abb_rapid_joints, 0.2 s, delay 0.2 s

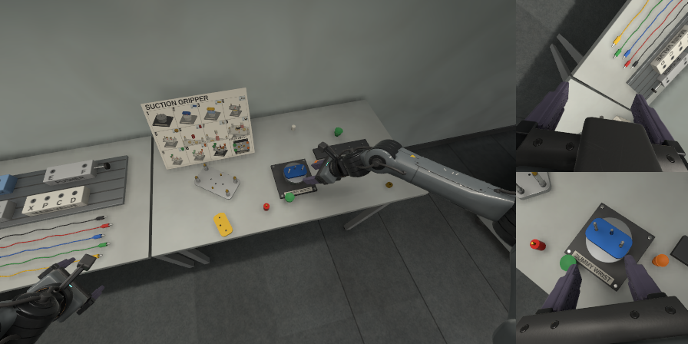R joints 59 61 -82 92 -41 -5 -114, 556 -302 142, 39 35 -85, 71 -71 3, 64. L joints 121 91 -138 139 -70 -41 -104, 348 423 243, 41 23 -88, 73 49 47, 94. Torso joints 534. Base. Camera 224 -15 850, 47 -11 -87, -22 -98 0
T_ROB_R: MoveAbsJ [59.0,60.7,-81.5,91.7,-40.8,-5.2,-113.8], vmax, fine, tool0;
T_ROB_R: g_MoveTo 63.7;
T_ROB_L: MoveAbsJ [120.6,90.8,-138.2,138.8,-70.3,-40.6,-103.8], vmax, fine, tool0;
T_ROB_L: g_MoveTo 94.0;
Set_torso [534.1];
Set_base [0.0,0.0,0.0];

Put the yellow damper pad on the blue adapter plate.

T_ROB_R: MoveAbsJ [51.1,64.8,-78.5,110.6,-41.7,-39.1,-71.7], vmax, fine, tool0;
T_ROB_L: MoveAbsJ [120.5,90.5,-138.3,138.7,-70.2,-40.7,-103.6], vmax, fine, tool0;
Set_base [0.1,0.0,0.0];
